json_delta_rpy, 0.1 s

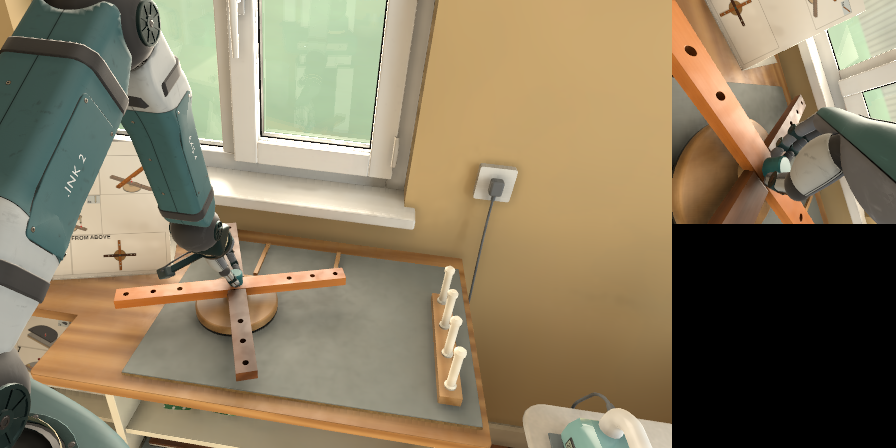R 593 141 95, 24 -26 -94, 77 64 1, 18, tips 15 28 124, 24 59 125, 7 63 125. Base. Camera -17 -309 706, 79 30 -54, 40 -91 7

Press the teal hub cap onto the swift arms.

{"arm": {"position": {"x": -0.1, "y": 0.1, "z": -1.5}, "grip": 0.03}}
